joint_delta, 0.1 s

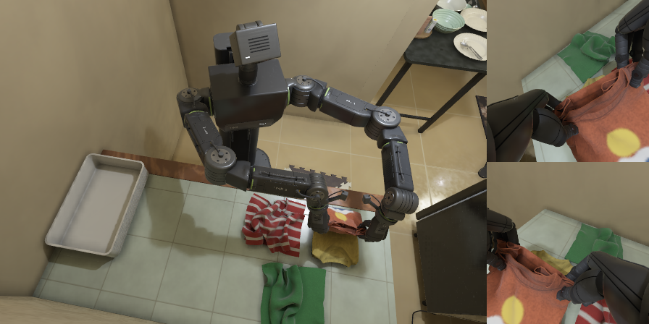R joints 101 -8 -97 66 79 -68 109, 557 194 998, -10 48 -87, 90 -32 -29, 1, tips 13 32 106, 18 46 107, 3 45 106, -11 38 102, -24 40 92. L joints 98 52 -92 73 100 -74 4, 593 308 990, -31 -4 -95, -90 33 28, 1, tips 15 -35 103, 18 -52 107, 1 -45 105, -11 -41 103, -23 -42 92. Torso joints 672. Base. Camera 738 -148 1909, -45 10 -89, 17 99 2

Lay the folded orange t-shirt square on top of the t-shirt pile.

R495499500487503504489499t507546469i497472485m501485492r500500500l500500500 L508485481480510502494499t504464475i498528487m503510495r500500500l500500500 B500500500
